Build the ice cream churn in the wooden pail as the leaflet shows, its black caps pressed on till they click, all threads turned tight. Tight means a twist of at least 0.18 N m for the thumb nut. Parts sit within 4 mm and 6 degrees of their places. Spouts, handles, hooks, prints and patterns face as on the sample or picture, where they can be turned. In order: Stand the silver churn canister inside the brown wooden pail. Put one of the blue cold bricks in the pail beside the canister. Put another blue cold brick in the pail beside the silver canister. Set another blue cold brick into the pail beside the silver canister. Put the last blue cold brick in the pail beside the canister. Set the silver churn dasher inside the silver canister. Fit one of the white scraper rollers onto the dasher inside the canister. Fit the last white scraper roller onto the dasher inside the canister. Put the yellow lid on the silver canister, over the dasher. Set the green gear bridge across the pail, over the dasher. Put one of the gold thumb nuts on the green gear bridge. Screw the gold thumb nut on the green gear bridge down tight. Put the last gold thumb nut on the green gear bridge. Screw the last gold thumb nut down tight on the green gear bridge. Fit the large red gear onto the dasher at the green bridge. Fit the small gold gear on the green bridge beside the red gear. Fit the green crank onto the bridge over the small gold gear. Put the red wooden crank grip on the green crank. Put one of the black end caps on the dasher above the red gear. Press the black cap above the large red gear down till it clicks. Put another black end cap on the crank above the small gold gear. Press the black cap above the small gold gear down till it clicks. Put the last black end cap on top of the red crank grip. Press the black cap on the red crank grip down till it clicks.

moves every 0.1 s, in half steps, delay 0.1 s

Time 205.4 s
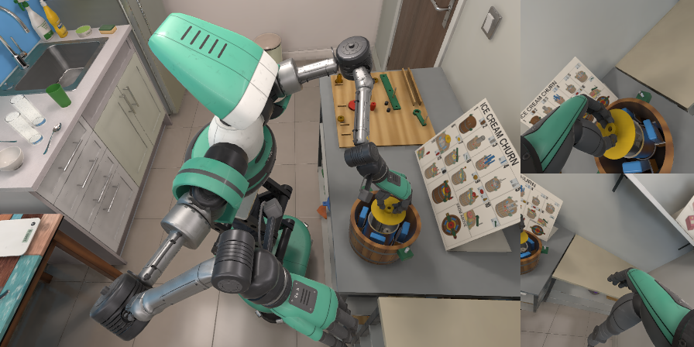C553 R505641277500600500595500468096t515488623i521606624m504606625r487607622l472604602e416646281 L569696355499600499403500524017t515471624i523439625m506440625r490457556l478459551e553635446

L500510503497500500500
L499512501
L500510500
L500510500
L500508500
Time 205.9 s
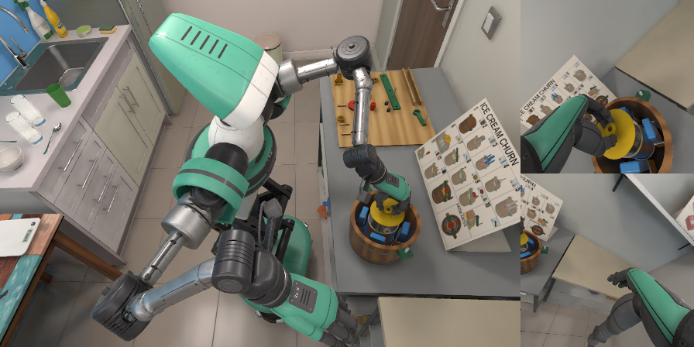C553 R505641277500600500595500468096t515488623i521606624m504606625r487607622l472604602e417646281 L569699355500600497403500524017t515471624i523439625m506440625r490457556l478459551e553635447

L499506501
hold
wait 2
L500504500
L500512500
L500524500
